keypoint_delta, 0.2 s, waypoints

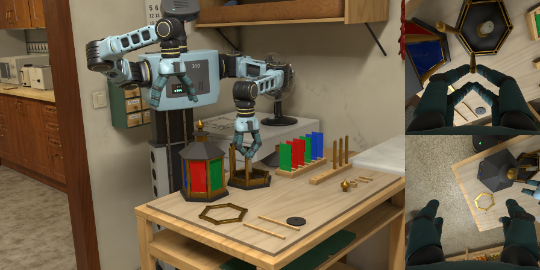R -104 243 1480, 0 100 0, 91 0 42, 112, tips 19 -66 131, 19 66 131, -19 66 131, -19 -66 131. L 133 464 1592, 1 100 0, 98 -1 22, 6, tips 19 12 130, 19 -10 131, -19 -5 130, -19 6 130. Base. Camera 616, -1 24 97, 100 6 0

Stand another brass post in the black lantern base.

R500500500500500500500500500 L499501500495499498507499501t500493497i500511495m500510495r500490495 B500500500
